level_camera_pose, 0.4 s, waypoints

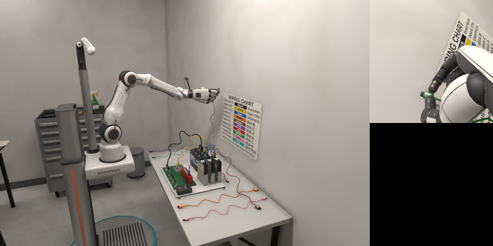R 245 270 1710, 86 -1 52, 52 4 -85, 0, tips 24 50 155, 26 79 158, 9 64 89, -15 61 79, -31 60 72. Base. Camera 814, 0 29 96, 100 1 0
R561568678586499552552504415000t500500500i500500500m500500500r500500500l500500500 B500500500

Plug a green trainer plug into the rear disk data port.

Rt502509496i501492496m500500499l500500499
